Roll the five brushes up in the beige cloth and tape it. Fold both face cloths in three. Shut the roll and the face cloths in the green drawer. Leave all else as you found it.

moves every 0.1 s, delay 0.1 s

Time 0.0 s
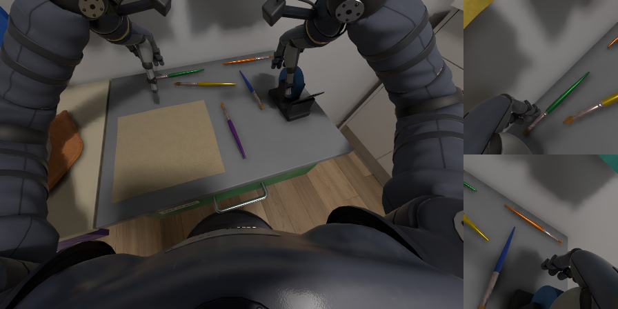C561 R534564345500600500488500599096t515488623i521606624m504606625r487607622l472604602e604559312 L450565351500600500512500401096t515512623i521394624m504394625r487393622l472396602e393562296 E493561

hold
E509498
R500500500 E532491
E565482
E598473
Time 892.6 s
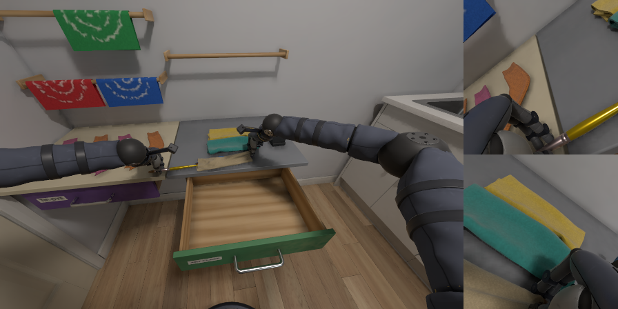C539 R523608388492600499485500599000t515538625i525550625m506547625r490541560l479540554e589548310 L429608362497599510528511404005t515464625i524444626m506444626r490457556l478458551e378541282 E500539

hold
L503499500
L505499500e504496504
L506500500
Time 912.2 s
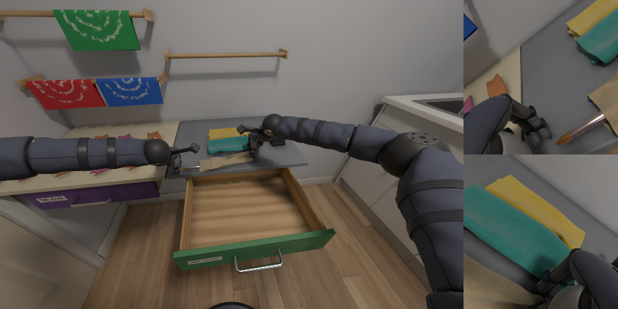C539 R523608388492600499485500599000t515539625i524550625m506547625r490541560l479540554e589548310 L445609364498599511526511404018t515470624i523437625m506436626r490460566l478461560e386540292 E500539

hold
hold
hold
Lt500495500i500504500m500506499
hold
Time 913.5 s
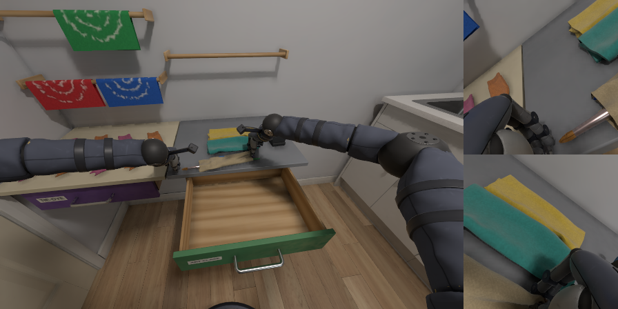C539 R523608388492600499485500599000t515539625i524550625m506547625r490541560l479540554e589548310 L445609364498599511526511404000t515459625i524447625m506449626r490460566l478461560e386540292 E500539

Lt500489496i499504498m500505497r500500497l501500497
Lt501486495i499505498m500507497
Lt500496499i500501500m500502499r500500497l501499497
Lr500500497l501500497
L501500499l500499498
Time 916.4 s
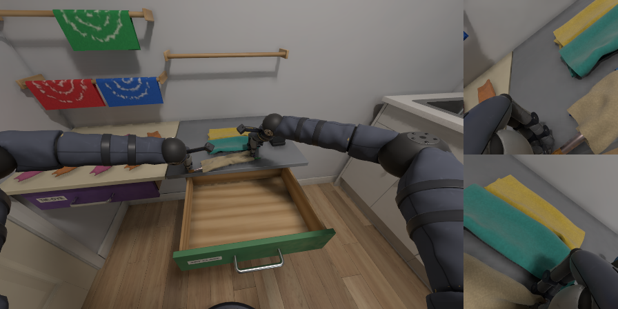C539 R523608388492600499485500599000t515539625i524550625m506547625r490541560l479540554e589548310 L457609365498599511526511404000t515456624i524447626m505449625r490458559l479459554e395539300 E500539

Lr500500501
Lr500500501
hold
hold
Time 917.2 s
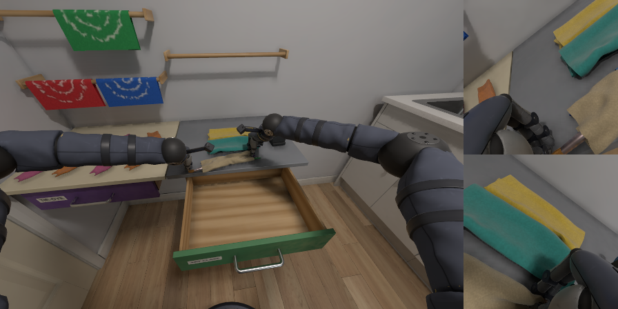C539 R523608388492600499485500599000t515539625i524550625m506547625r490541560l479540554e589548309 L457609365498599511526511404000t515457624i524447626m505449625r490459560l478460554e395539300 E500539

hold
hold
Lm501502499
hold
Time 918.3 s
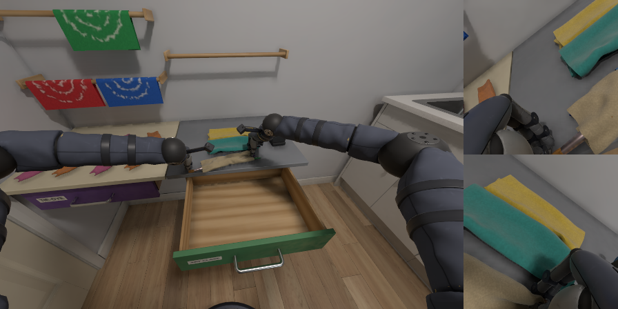C539 R523608388492600499485500599000t515539625i524550625m506547625r490541560l479540554e589548309 L457609365498599511526511404000t516457624i524447626m506450626r490459560l478460554e395539300 E500539

hold
hold
hold
hold
hold
hold
Lm500502499
hold
Lt500496499
hold
hold
hold
Lt500497499
hold
hold
hold
hold
hold
hold
hold
hold
hold
hold
hold
hold
hold
hold
hold
Lm500501499
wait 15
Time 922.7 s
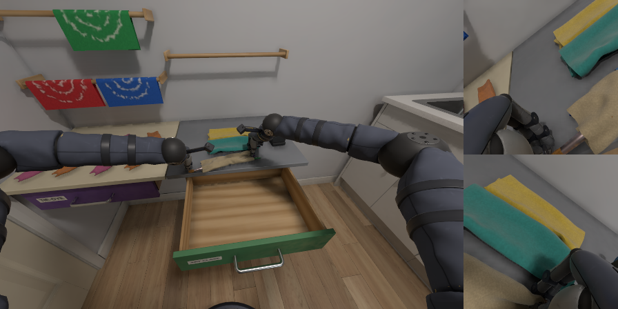C539 R523608388492600499485500599000t515539625i524550625m506547625r490541560l479540554e589548309 L457609365498599511526511404000t516456624i524447626m506450625r490459560l478460554e395539300 E500539

hold
hold
hold
hold
hold
Lm500503499
hold
hold
Lm500502499
hold
Lm500501499
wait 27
Lt500498499
L500499500
L500498500
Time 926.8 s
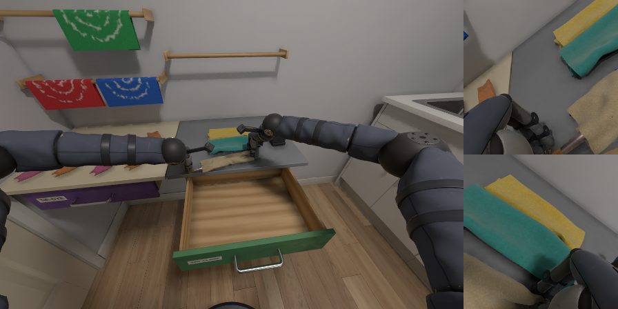C539 R523608388492600499485500599000t515539625i524550625m506547625r490541560l479540554e589548309 L457609365498599511526511404000t516457624i524447626m506449625r490459560l478460554e395539300 E500539

L500497500
L500495501
L500494501
L500494501
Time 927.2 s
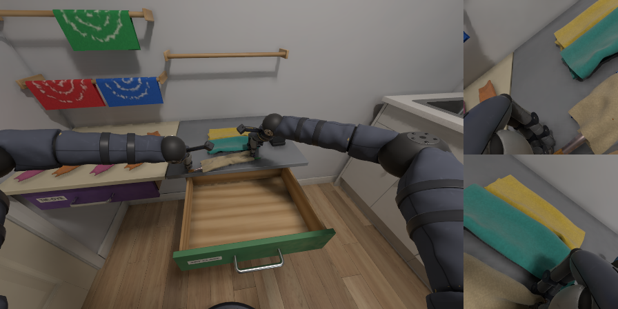C539 R523608388492600499485500599000t515539625i524550625m506547625r490541560l479540554e589548309 L457607366498599511526511404000t516457624i524447626m506449625r490459560l478460554e395538299 E500539

L500495500t500497499
L500496500
L500498500
hold
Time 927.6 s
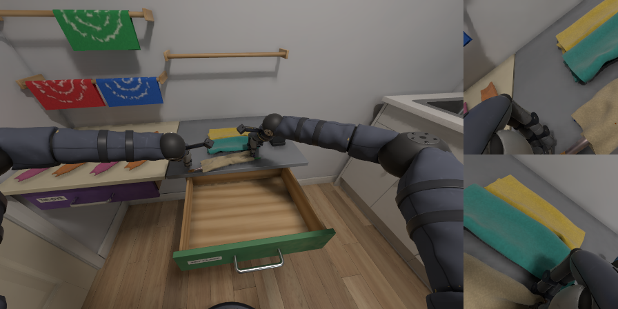C539 R523608388492600499485500599000t515539625i524550625m506547625r490541560l479540554e589548310 L456605366498599511526511404000t516457624i524447626m506449625r490459560l478460554e395538299 E500539

hold
L501500500t500498499m500501500l501500501
L502500499500499500500t500503500i500497500m500496501r500500502l501500502
L504500498501498500500t500511501i500490501m500489501r500502503l501501503
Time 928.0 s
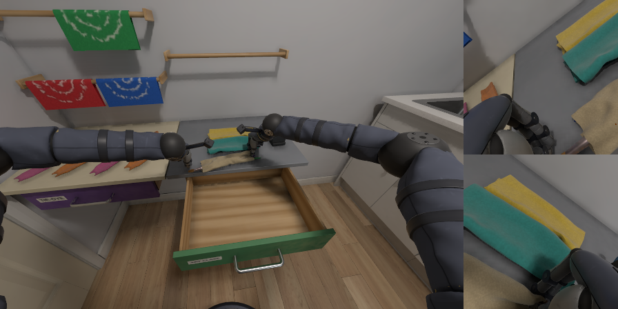C539 R523608388492600499485500599000t515539625i524550625m506547625r490541560l479540554e589548310 L457605366498599511526511404000t516457624i524447625m506449625r490459561l479460555e395538299 E500539

L505500497t500515500i500492499m500486500r500502504l500502503e506496503
L505499497501498500500t499512501i500491500r500501503l500501502
L506499497501497501500l500500502
L507499497t500502500r500499501
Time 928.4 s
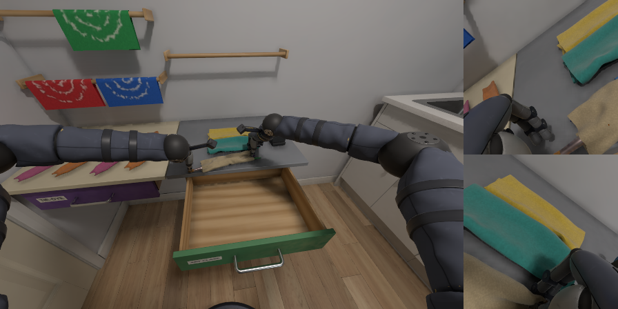C539 R523608388492600499485500599000t515539625i524550625m506547625r490541560l479540554e589548310 L459605365497599512529513405021t515471625i524436626m506435625r490460565l479462559e398536301 E500539

L506500497501498500500i500499500
L506500497501498500500r500500501
L505500497501498500500
L505502498
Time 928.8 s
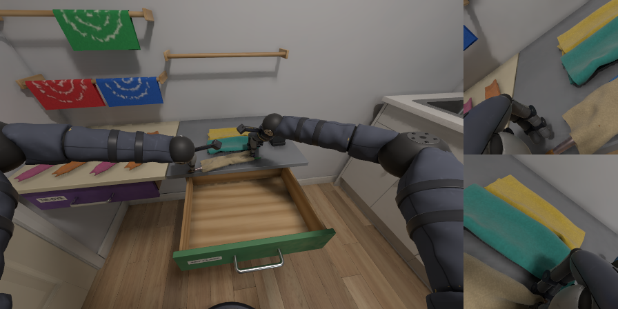C539 R523608388492600499485500599000t515539625i524550625m506547625r490541560l479540554e589548310 L462605363497599514532514406022t515472624i524435626m506435625r490460566l479461559e400536302 E500539

L504504499500499500500
L502505500
L501506500
L501506500
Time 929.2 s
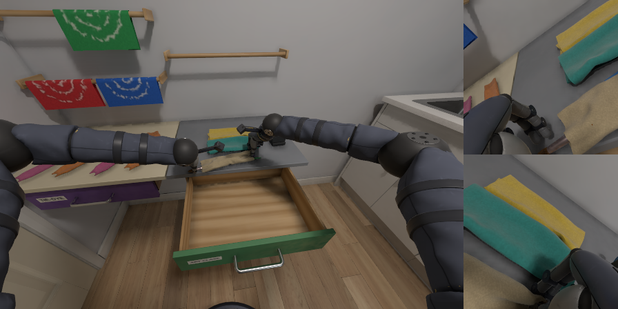C539 R523608388492600499485500599000t515539625i524550625m506547625r490541560l479540554e589548309 L463607363497599514533514407022t515472624i524435626m506435625r490460566l479461559e401538303 E500539

L502506500
L501504500
L500502500
L500501500
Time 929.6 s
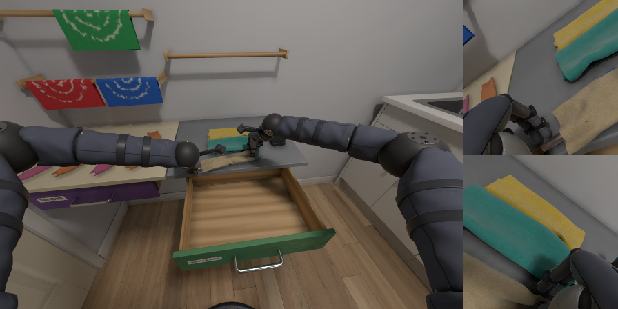C539 R523608388492600499485500599000t515539625i524550625m506547625r490541560l479540554e589548309 L463609363497599514533514407022t515472624i524435626m506435625r490460566l479461559e402539304 E500539

hold
hold
hold
hold
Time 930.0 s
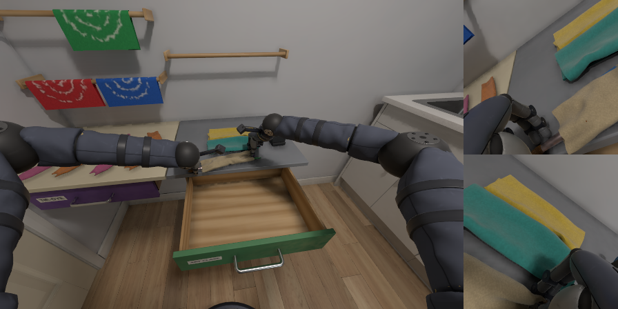C539 R523608388492600499485500599000t515539625i524550625m506547625r490541560l479540554e589548309 L463609363497599514533514407022t515472624i524435626m506435625r490460566l479461559e402539304 E500539

hold
hold
Lt500496500i500505500m500505500
hold
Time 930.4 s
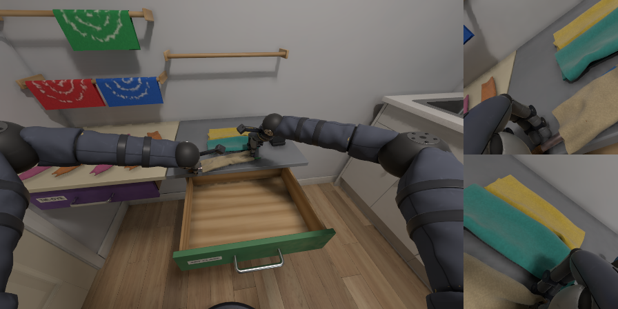C539 R523608388492600499485500599000t515539625i524550625m506547625r490541560l479540554e589548309 L463609363497599514533514407020t515471624i524436626m506436625r490460566l479461559e402539304 E500539

Lt500496500i500506500m500505500
Lt500497500i500506500m500505500
Lt500497500i500506500m500505500
Lt500497501i500506500m500505500
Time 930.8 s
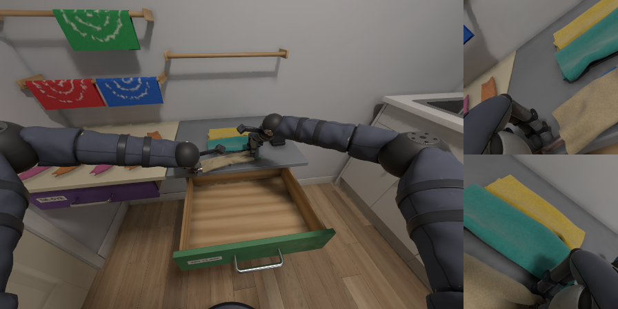C539 R523608388492600499485500599000t515539625i524550625m506547625r490541560l479540554e589548309 L463609363497599514533514407008t515466624i524443626m506443625r490460566l479461559e402539304 E500539

Li500502500m500505500
Lt500501500m500505500
Lt500495498i499505498m500501499
Lt501490497i499507498m500502498r500499498l500499498
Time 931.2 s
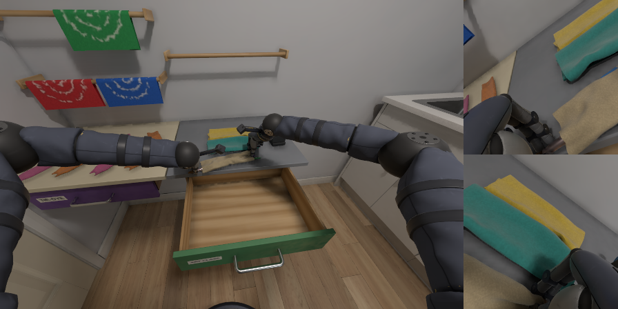C539 R523608388492600499485500599000t515539625i524550625m506547625r490541560l479540554e589548310 L463609363497599514533514407006t515467625i524445626m506446626r490460566l479461559e402539304 E500539

Lt501485495i498507497m500503497r500500497l501500497
Lr500500497l501499497
Lt501487496i498508497m500504498r500500497l501499497
L500501500r500500497
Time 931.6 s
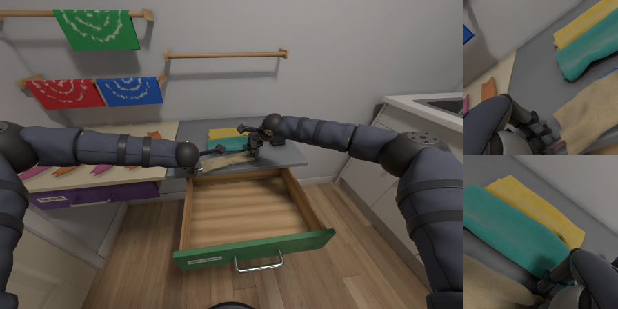C539 R523608388492600499485500599000t515539625i524550625m506547625r490541560l479540554e589548310 L463609363497599514533514407004t515464624i524445626m506446625r490460563l479460556e402539304 E500539

Lr500500497l500500498
Lr500500497l500500498
hold
Lr500499497l500499498
hold
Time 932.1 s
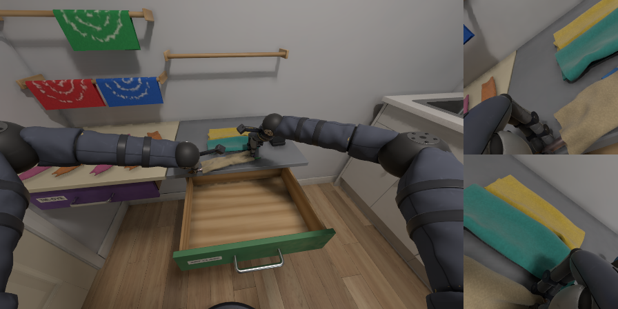C539 R523608388492600499485500599000t515539625i524550625m506547625r490541560l479540554e589548310 L463609363497599514533514407004t515464624i524446626m506446625r490460559l479460553e402539304 E500539

hold
Lr499499499l500499499
L500501500
hold
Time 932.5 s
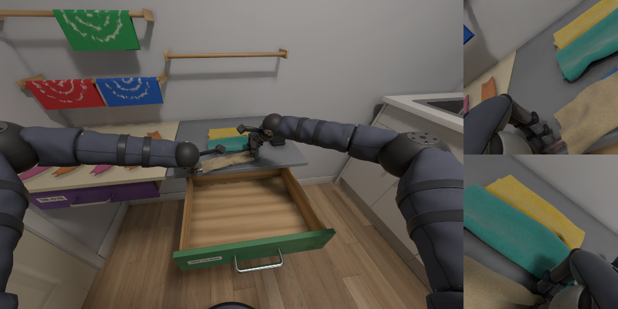C539 R523608388492600499485500599000t515539625i524550625m506547625r490541560l479540554e589548310 L463609363497599514533514407004t515464624i524446626m506446625r490458557l478459551e402539304 E500539

Lr500499499
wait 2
L500500501
L500500502500501501500
L501499503500502501500
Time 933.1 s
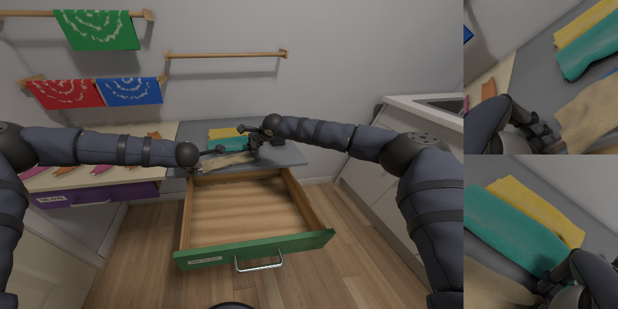C539 R523608388492600499485500599000t515539625i524550625m506547625r490541560l479540554e589548310 L463609364496599514532514406004t515465624i524446626m506446625r490458556l478458551e402539304 E500539

L502498503500503501500
L502498503
L503499502t503491497i498506498m500502499
L504501502499501500500t501497499i499503499m500501500r500500501l500500501
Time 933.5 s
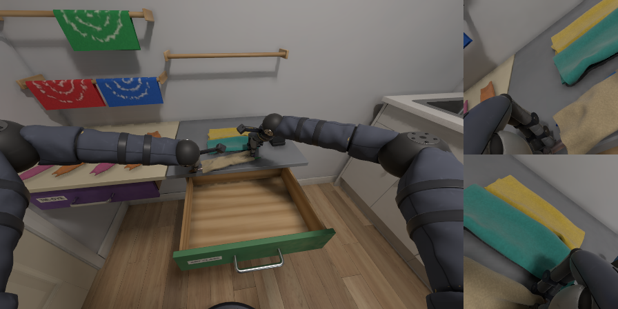C539 R523608388492600499485500599000t515539625i524550625m506547625r490541560l479540554e589548310 L464608365496599514530515406000t515458622i523449625m506448624r490458556l478458551e403538305 E500539

L504502502r500500502l501501502
L504502502
L505502501500501500500r500501502
L505502501
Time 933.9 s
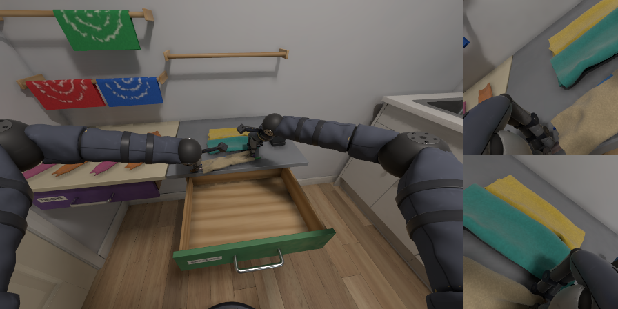C539 R523608388492600499485500599000t515539625i524550625m506547625r490541560l479540554e589548310 L466608366496599513529514405000t515459623i523449625m506448624r490458558l479459553e404538305 E500539

L505502502
L504502501
L503502501
hold
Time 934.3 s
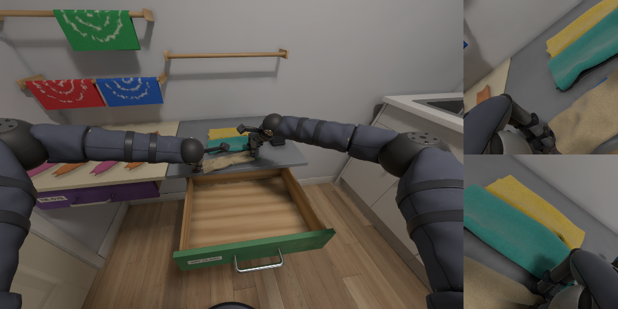C539 R523608388492600499485500599000t515539625i524550625m506547625r490541560l479540554e589548310 L467608366496599513528514405000t515459623i523449625m506448624r490459559l479459553e405539306 E500539

hold
hold
hold
hold
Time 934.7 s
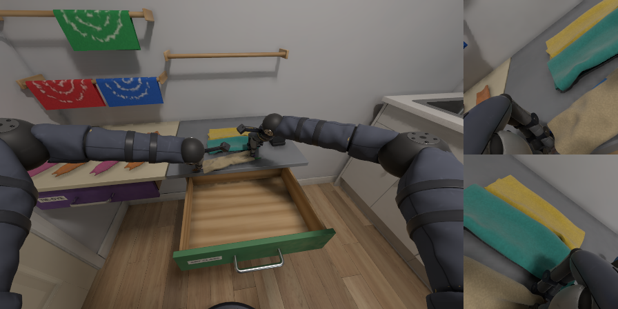C539 R523608388492600499485500599000t515539625i524550625m506547625r490541560l479540554e589548310 L467608367496599513528514405000t515459623i523449625m506448624r490459559l479459553e405539306 E500539

hold
hold
hold
hold
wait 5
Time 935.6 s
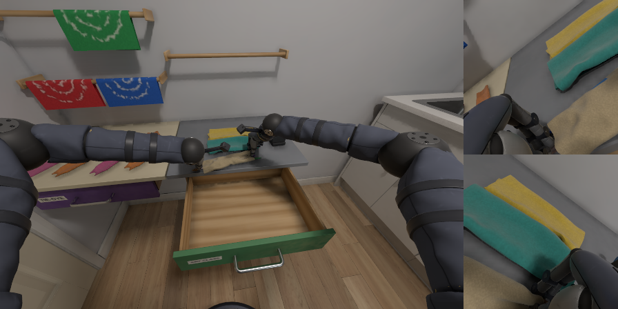C539 R523608388492600499485500599000t515539625i524550625m506547625r490541560l479540554e589548310 L467608367496599513528514405000t515459623i523449625m506448624r490459559l479459553e405539306 E500539

hold
hold
hold
hold
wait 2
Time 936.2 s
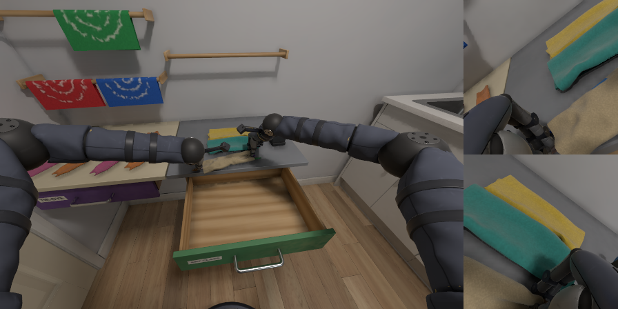C539 R523608388492600499485500599000t515539625i524550625m506547625r490541560l479540554e589548310 L467608367496599513528514405000t515459623i523449625m506448624r490459559l479459553e405539306 E500539

hold
hold
hold
hold
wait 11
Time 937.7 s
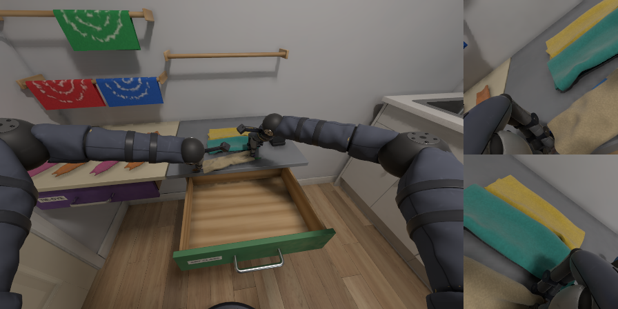C539 R523608388492600499485500599000t515539625i524550625m506547625r490541560l479540554e589548310 L467608367496599513528514405000t515459623i523449625m506448624r490459559l479459553e405539306 E500539

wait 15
L501501499
L500500499
L499498500
L499497500l500500501e500495499
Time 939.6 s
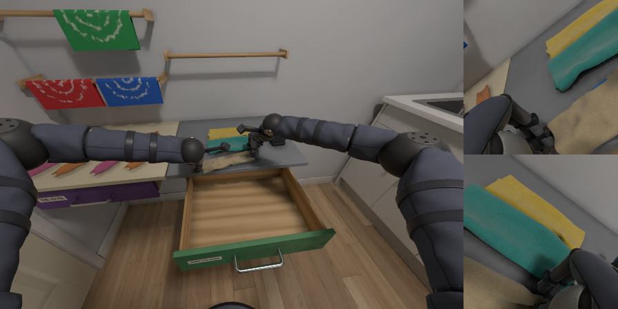C539 R523608388492600499485500599000t515539625i524550625m506547625r490541560l479540554e589548310 L467608366496599513528514405000t515459623i523449625m506448624r490459559l479459553e405538306 E500539

L497496499500497500500
R501500500 L496496498500495500500t501497499
R502500500 L494497499499492499500t500500502i501500501m500501501r500501507l500502506
R503500500 L493498499499490498500
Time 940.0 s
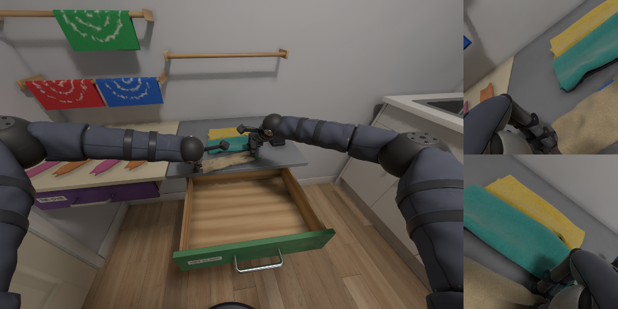C539 R523608388492600499485500599000t515539625i524550625m506547625r490541560l479540554e590548309 L466607366496599513533514407000t515459623i523450625m506448624r490459559l478459554e405537305 E500539

R503500500 L493500499499489498500t500499501
R503500500 L492500499499488499500i499502499m500502499
R502500500 L492500498499488499500t501494497i499504498m500504498r500500499l501499499
L496500499499492499500t501489496i498505497m499506497r500500497l501499497
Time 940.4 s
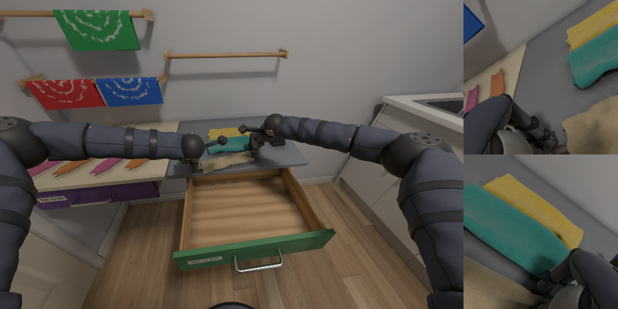C539 R524608388492600499485500599000t515539625i524550625m506547625r490541560l479540554e590548309 L462606365496599511549511414000t515459624i524450626m506449625r490460566l478461560e406538306 E500539

R501500500500501500500 Lt501494498i499503499m500503499
L500500500t500497500i499501500m500502500r500500497l500500497
Lr500500497
Ll500499498
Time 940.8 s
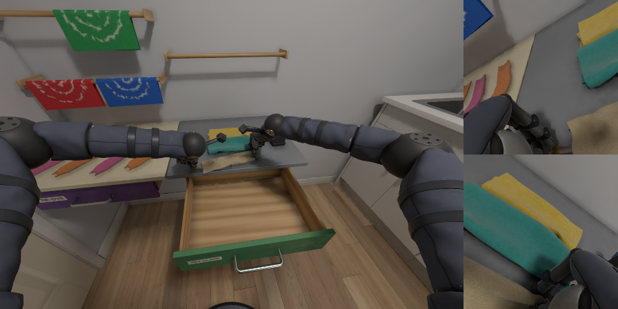C539 R525608388492600499486500599000t515539625i524550625m506547625r490541560l479540554e590548309 L462607365496599510553510416000t515459624i523450625m507450625r490460562l479460556e406538306 E500539

Li500502499m500501499r500499499
Lt500497499r500499500l500500501
Lr500500501
Lm499502499
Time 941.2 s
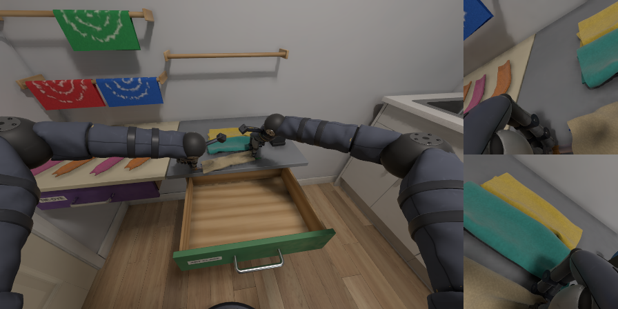C539 R525608388492600499486500599000t515539625i524550625m506547625r490541560l479540554e590548309 L462607365496599510553510416000t515459625i524450625m507449625r490459561l478460556e406538306 E500539

Lt501496499
Ll501500500
Lm500502499r500499499l501500499
hold
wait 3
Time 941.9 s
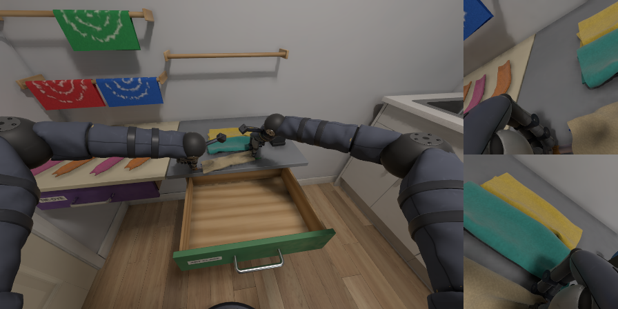C539 R525608388492600499486500599000t515539625i524550625m506547625r490541560l479540554e590548309 L462607365496599510553510416000t515458624i524450625m506450625r490459561l479460555e406538306 E500539

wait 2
L500500499500498500500
L499500499499496499500
R501500500 L497500499499494499500
R502500500 L495500498498492499500
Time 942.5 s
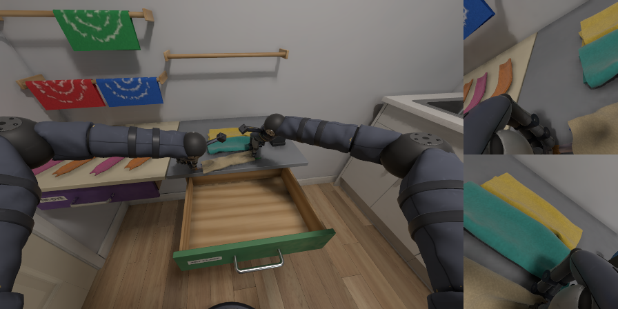C539 R525608388492600499486500599000t515539625i524550625m506547625r490541560l479540554e590548309 L461607365497600509557509418000t515458624i524450625m506450625r490459561l479460555e407539307 E500539

R502500500 L495500497498490498500
R502500500 L495501497498489498500
R502500500 L495501497498489498500
R502500500 L495500497498489498500
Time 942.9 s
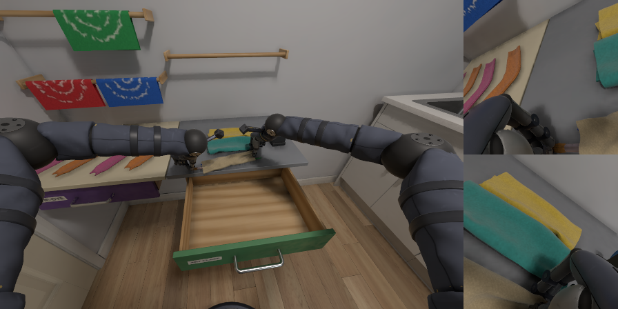C539 R526608389492600499486500599000t515539625i524550625m506547625r490541560l479540554e591548309 L459607364498600506569505427000t515458625i524450625m506450625r490459561l479460555e407540307 E500539

R502500500 L495500497498489498500
R502499500 L495502497498490499500
L496503498498492499500
R501500500 L498503499498495499500
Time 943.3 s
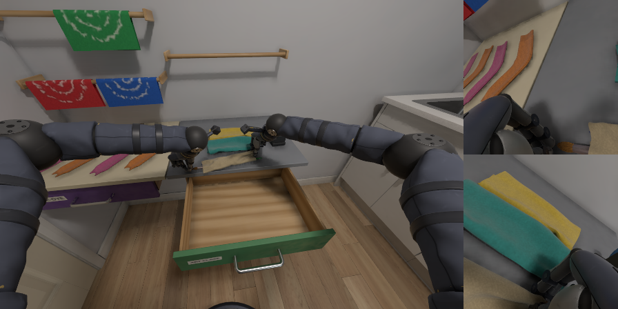C539 R526608389492600499486500599000t515539625i524550625m506547625r490541560l479540554e591548309 L457607362500600502579501439000t515458624i524450625m506450625r490459561l479460555e408541308 E500539

L499504500e502500501
L500504500500499500500e502500501
L500503500e502500501
hold
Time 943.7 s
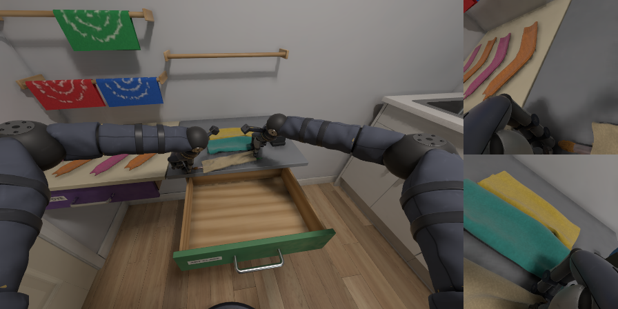C539 R527608389492600499486500599000t515539625i524550625m506547625r490541560l479540554e591549309 L457609362501600501581500442000t515458624i524450625m506450625r490459561l479460555e409541308 E500539

L500501500
hold
hold
L500500501t500495498i499503499m500503499
L501500502t501491496i498505498m500505497r499500499l500500499
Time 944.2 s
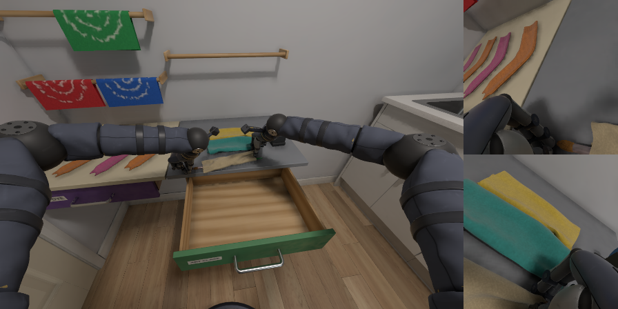C539 R527608389492600499486500599000t515539625i524550625m506547625r490541560l479540554e592549309 L457610362501600501581500442000t515458624i524450625m506450625r490459561l479460555e409541308 E500539

L501499503t501490496r499499498l500499498
L501499503t501490496i498506498m499505497r500499497
L502499503l500499498
L504500502r500499497l500499498
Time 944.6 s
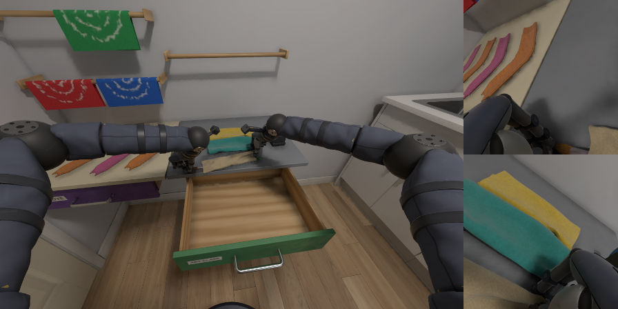C539 R527608389492600499486500599000t515539625i524550625m506547625r490541560l479540554e592549309 L457609364501600501581500442000t515457624i523450625m506450625r490458558l478459553e410541309 E500539

L505500501
L505500501
L505500501t501494498i499504499m500503499r500499498l500499499
L505500501t501498499i500502499m500501499r499500500l501500500
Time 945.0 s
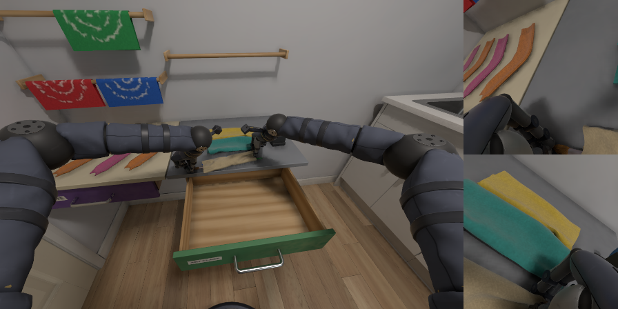C539 R527608389492600499486500599000t515539625i524550625m506547625r490541560l479540554e591549309 L459609364501600501581500442000t515457624i523450626m506450625r490457556l478458551e412541310 E500539

L505500501r500501502l501501502
L505500501m500502499r500501503
L505500501t500496499i500499500m500501500r500501503l500501502
L505500501l500501502
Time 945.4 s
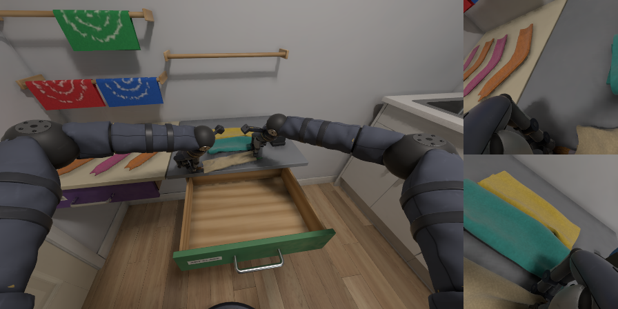C539 R527608389492600499486500599000t515539625i524550625m506547625r490541560l479540554e591549309 L462609365501600501581500442000t514460624i523452625m506450625r490458559l478459553e414542310 E500539

L505500501
L504500501r500500501
hold
hold
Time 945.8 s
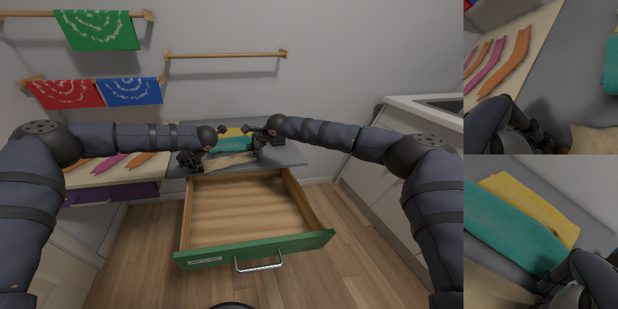C539 R527608389492600499486500599000t515539625i524550625m506547625r490541560l479540554e591549309 L463610365501600501581500442000t514460624i523452625m506450625r490458560l478460555e415542311 E500539

hold
Lt501496498
Li501498500
hold
L502499500t500496499
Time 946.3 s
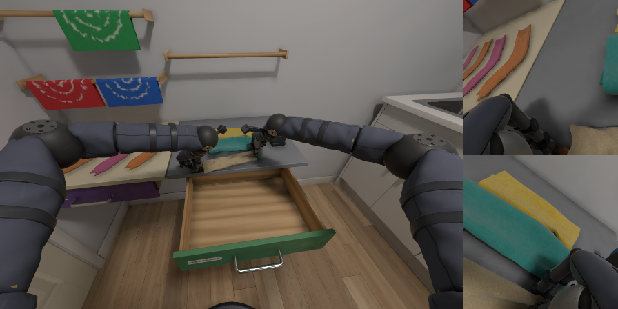C539 R527608389492600499486500599000t515539625i524550625m506547625r490541560l479540554e591549309 L463610365501600501581500442000t514460624i523452625m506450625r490458560l478460555e415542311 E500539

L503499501
L505500501
L505500501
L505500501
